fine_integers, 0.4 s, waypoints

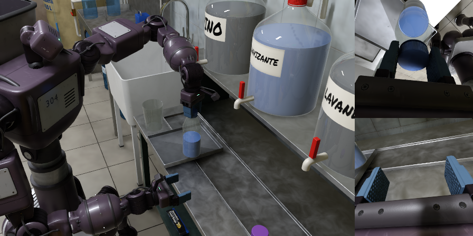R 560 92 842, 68 73 0, 73 -68 0, 94. L 506 363 1003, 1 -1 -100, -30 -95 1, 47. Camera 900 -768 1750, -32 78 -55, 93 37 -1
55956,9233,84169,-17348,-7577,-17375,9400,50599,36253,100278,30987,-4723,167,4669

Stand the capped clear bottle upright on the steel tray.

55954,9210,84170,-17419,-7599,-17471,9400,46694,41376,97821,30611,-6706,169,3713
